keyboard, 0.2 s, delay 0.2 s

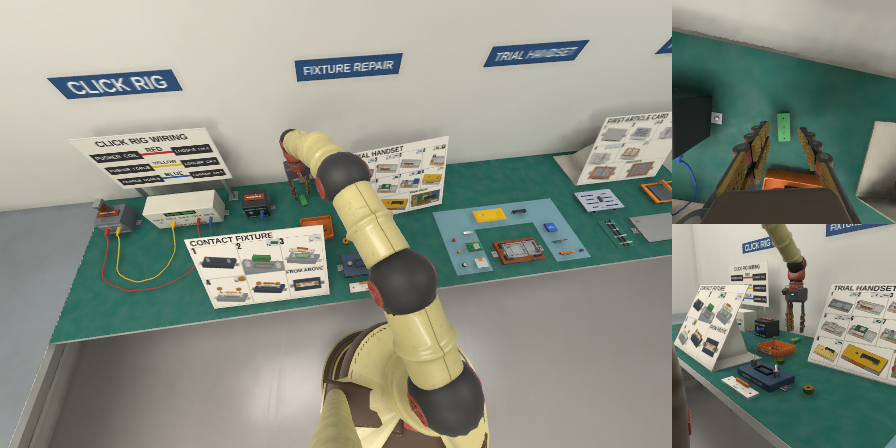R -146 867 658, 0 100 0, 93 0 37, 47. Base. Camera 939, 0 87 50, 100 0 0

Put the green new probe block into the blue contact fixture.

> f8 s1 x3
